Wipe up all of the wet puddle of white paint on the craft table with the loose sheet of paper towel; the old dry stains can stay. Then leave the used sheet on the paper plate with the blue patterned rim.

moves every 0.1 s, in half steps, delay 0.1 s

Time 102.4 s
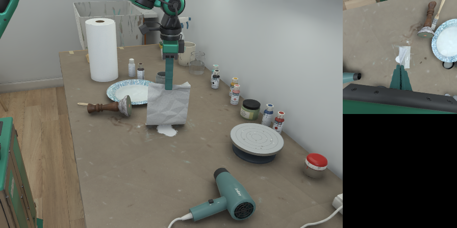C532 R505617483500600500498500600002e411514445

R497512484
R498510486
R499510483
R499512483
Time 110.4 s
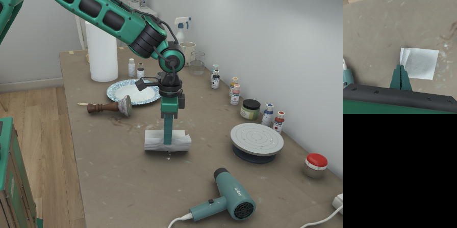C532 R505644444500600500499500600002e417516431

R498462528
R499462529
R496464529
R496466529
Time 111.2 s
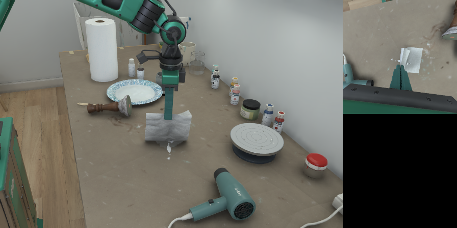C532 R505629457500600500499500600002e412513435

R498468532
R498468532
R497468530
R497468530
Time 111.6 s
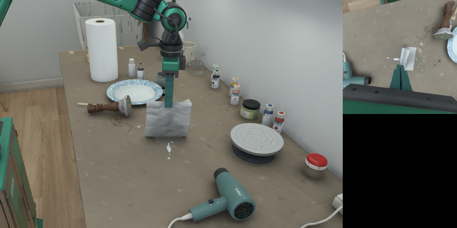C532 R505622464499600500499500600002e410512437

R498466532
R498466532
R498466532
R496466533
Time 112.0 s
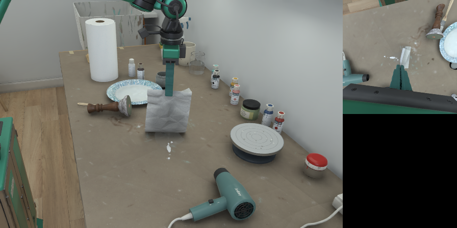C532 R505615471499600500499500600002e409512440

R496466533
R497464539
R498462547
R497458555
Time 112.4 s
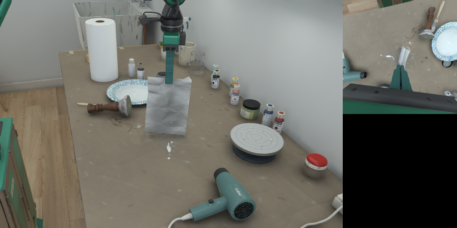C532 R505608480499600500498500600002e408512443

R496454562
R495456569
R497466572
R497476577
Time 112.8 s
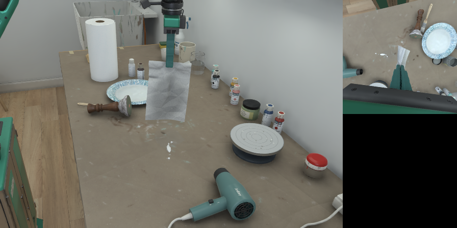C532 R505599494499600500499500600002e409513449

R497484577
R495490564
R496496546
R497498526
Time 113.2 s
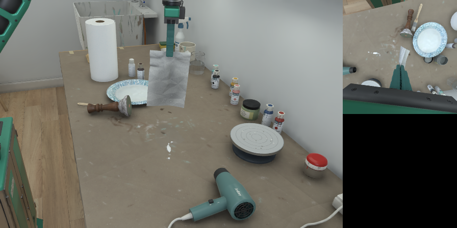C532 R504596509499600500499500600002e412518458

hold
hold
hold
hold
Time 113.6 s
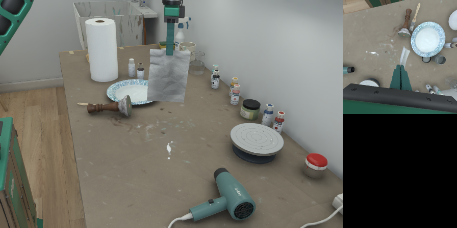C532 R504596511499600500499500600002e412519460

hold
hold
hold
hold
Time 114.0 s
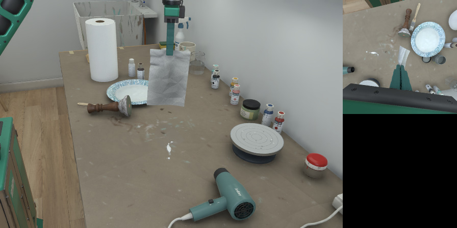C532 R504596511499600500499500600002e412519460

hold
hold
hold
hold
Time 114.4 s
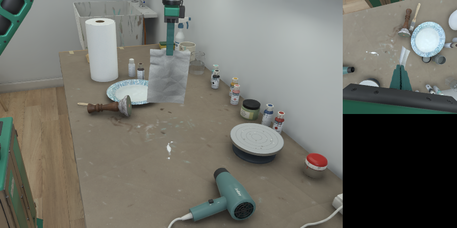C532 R504596511499600500499500600002e412519460

hold
hold
hold
hold
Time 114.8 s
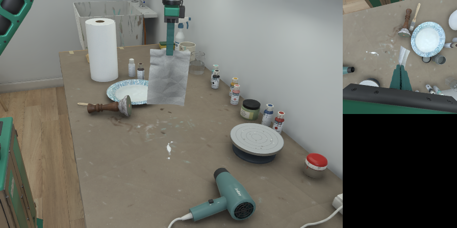C532 R504596511499600500499500600002e412519460

hold
hold
hold
hold
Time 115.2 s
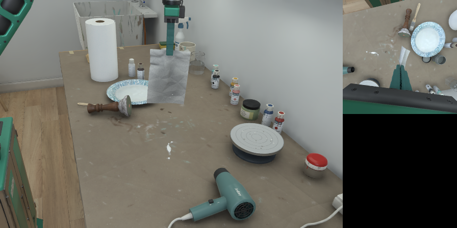C532 R504596511499600500499500600002e412519460

hold
hold
hold
hold
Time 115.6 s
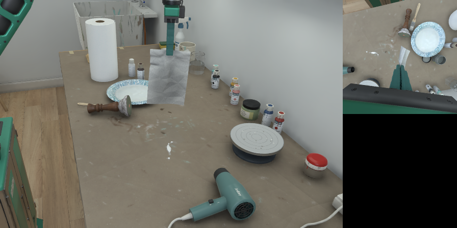C532 R504596511499600500499500600002e412519460

hold
hold
hold
hold
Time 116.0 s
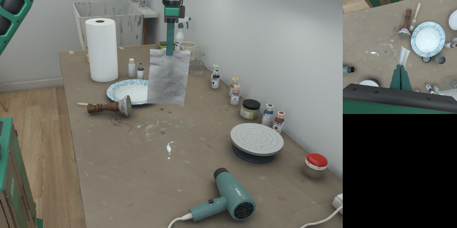C532 R504596511499600500499500600002e412519460

hold
hold
hold
hold
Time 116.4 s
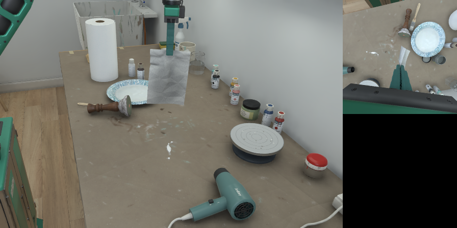C532 R504596511499600500499500600002e412519460

hold
hold
hold
hold
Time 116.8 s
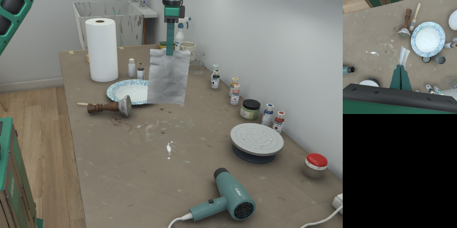C532 R504596511499600500499500600002e412519460

hold
hold
hold
hold
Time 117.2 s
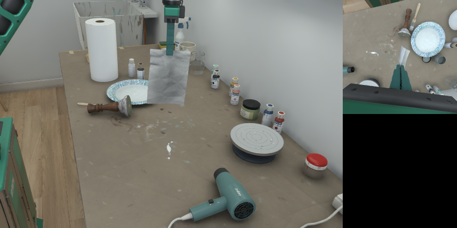C532 R504596511499600500499500600002e412519460

hold
hold
hold
hold
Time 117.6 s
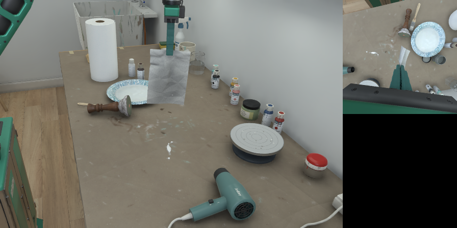C532 R504596511499600500499500600002e412519460

hold
hold
hold
hold
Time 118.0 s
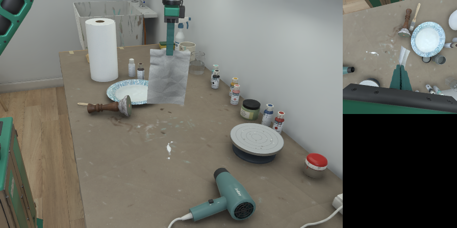C532 R504596511499600500499500600002e412519460

hold
R507500481499502498500
R518502463
R527502450500502500500
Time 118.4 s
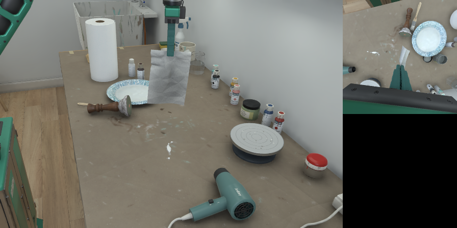C532 R506596509500600500499500600002e412519460

R531502443500504500500
R531504439
R531504439499504498500
R531504439499506498500
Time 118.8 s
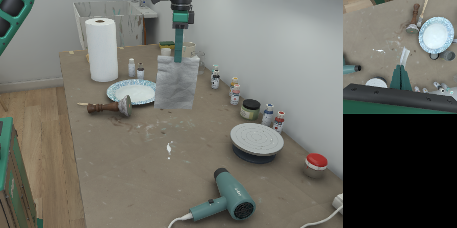C532 R513598497500600500501500600002e416519455

R531504439
R525510441500504500500
R520520440500504500500
R506530444500504500500
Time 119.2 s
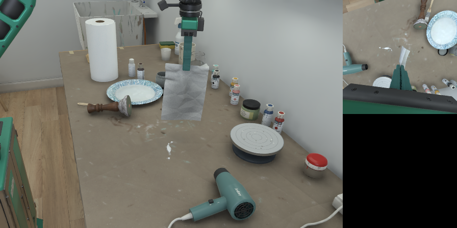C532 R519600484500600500505500600002e419520450

R498536445
R495532443500502500500
R495524438
R493522435
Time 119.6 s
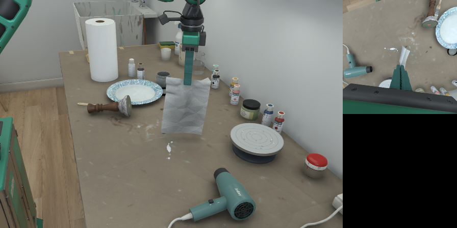C532 R520607471500600499507501600002e419519444

R492526437
R494524445
R494522454
R495518467
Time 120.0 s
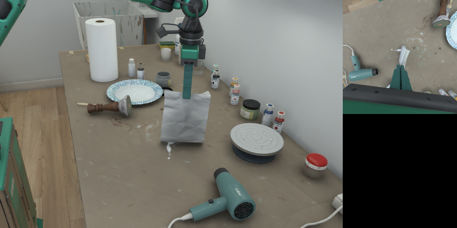C532 R519613459500600500507500600002e418517438

R496516478
R496514482
R496514482
R498514481
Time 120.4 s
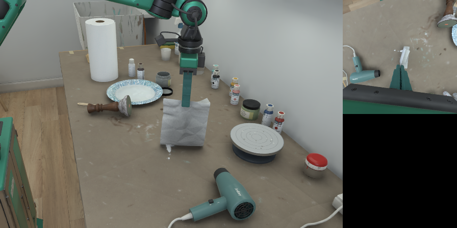C532 R518617454500600499507501600002e418517436

R498514481
R495514480
R496514482
R498514481
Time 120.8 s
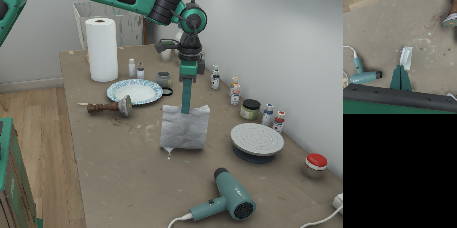C532 R518621450500600499507501600002e418517434

R498514481
R495514480
R495514480
R498514481
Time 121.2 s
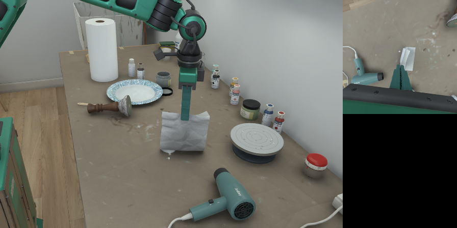C532 R518624446500600499507501600002e419517433

R498514481
R496514482
R496514482
R498514481
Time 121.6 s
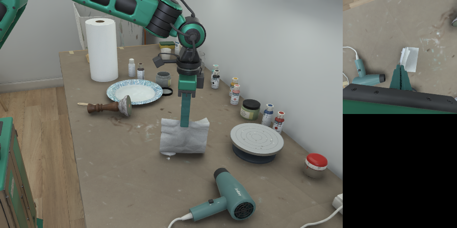C532 R518628442500600499507501600002e419518431

R498514481
R496516482
R496516482
R496516482
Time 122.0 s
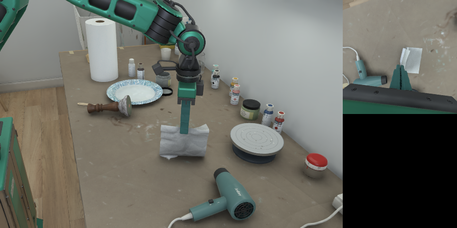C532 R517632439500600499507501600002e420518430

R498514481
R498514481
R496516482
R497516484
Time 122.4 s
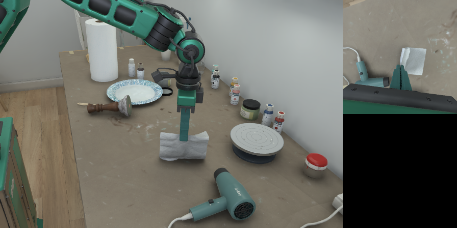C532 R517636435500600499507501600002e421519428

R497516484
R497516484
R497516484
R497516484e532526489
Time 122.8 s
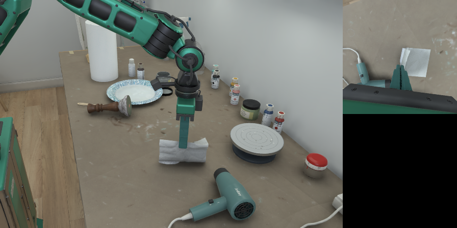C532 R517640431500600499507501600002e422520427

R497516484e532526489
R497518484e532526498
R498518486e532526502
R497518484e531526501
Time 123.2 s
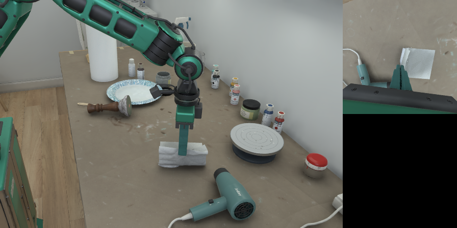C532 R517644428500600499507501600002e424521424

R498516486e531526501
R498516486e531528501
R498518486e531528501
R498520486e533528500
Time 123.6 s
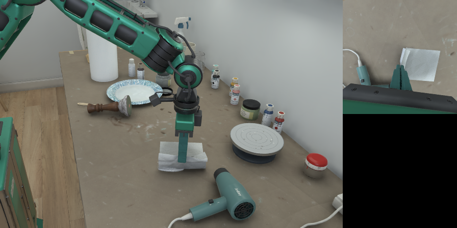C532 R517648425500600499507501600002e425522423

R498520486e533528500
R496518486e531528501
R496518486e531528501
R498520487e531530501
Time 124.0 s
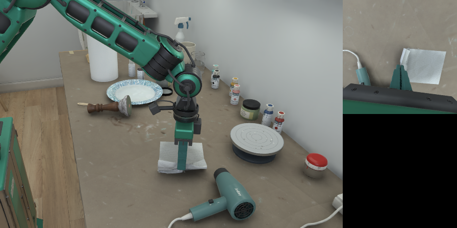C532 R516653422500600499507501600002e427524422

R498518487e533530500
R498518486e530528499
R497516484e530528499
R498514481e529528500
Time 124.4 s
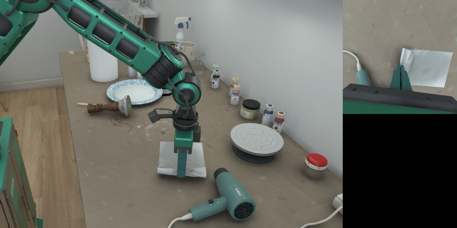C532 R516657419500600499507501600002e429525421

R497510479e528526498
Re524524500
hold
R497498499
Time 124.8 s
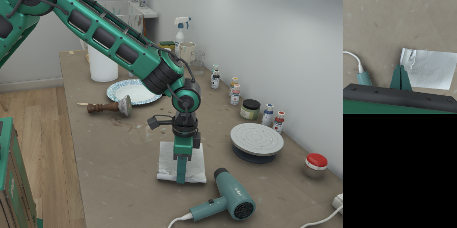C532 R516660416500600500507500600002e430526419

hold
hold
R497484508502502499500
R498470519
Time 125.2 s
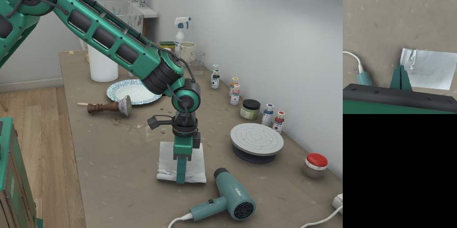C532 R516660416500600500507500600002e430526419

R499456525
R500450529
R500444533
R501446535
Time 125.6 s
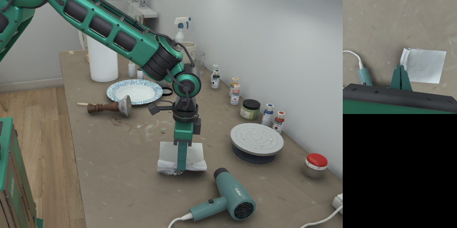C532 R516650422500600500508500600002e426523421

R499448536
R500448538
R501448539
R501450539
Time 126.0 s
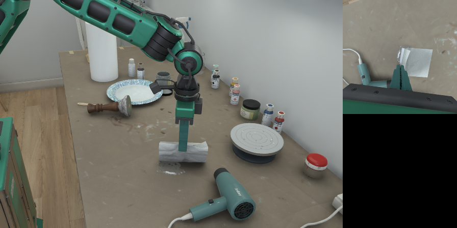C532 R517639431500600500507500600002e422520425

R501452539
R500454542
R500454542
R500452542
